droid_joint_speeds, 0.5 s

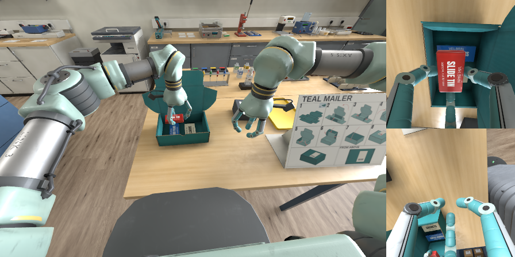R joints 117 50 -104 121 -106 106 80, 409 -233 169, 2 0 -100, -70 71 -1, 26, tips 0 -21 147, 18 10 147, -18 11 146. L joints 98 11 -91 75 -121 114 59, 553 19 126, 0 1 -100, 85 53 0, 51, tips 0 33 146, 30 -16 146, -28 -17 146. Torso joints 326. Base. Head -6 46. Camera 107 -9 511, 69 -7 -72, -10 -100 0

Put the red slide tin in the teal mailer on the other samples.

[0.00, 0.00, 0.00, 0.00, 0.00, 0.00, 0.00, 0.82, 0.000, 0.000, 0.000, 0.000, 0.000, 0.000, 0.000, 0.000, 0.000, -0.25, -0.10, -0.05, -0.16, -0.07, -0.24, 0.03, 0.75, 0.000, 0.000, 0.000, 0.000, 0.000, 0.000, 0.000, 0.000, 0.000, 0.000, 0.000, 0.000, 0.000, 0.00, 0.00]
